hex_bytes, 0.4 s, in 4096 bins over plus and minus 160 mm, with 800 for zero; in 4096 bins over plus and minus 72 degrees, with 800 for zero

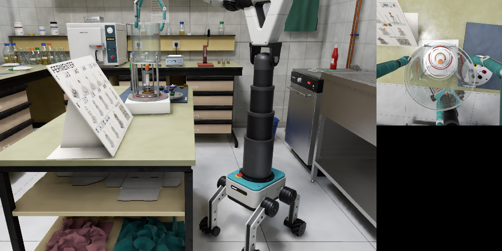R -186 -37 1308, -9 100 -3, 42 6 90, 123, tips 0 -69 199, 60 35 200, -56 34 200. Base. Camera 1157, 0 30 95, 100 0 0

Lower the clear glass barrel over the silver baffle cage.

7CE82FAB580080080061D80080D8008008008007F3801800800800800
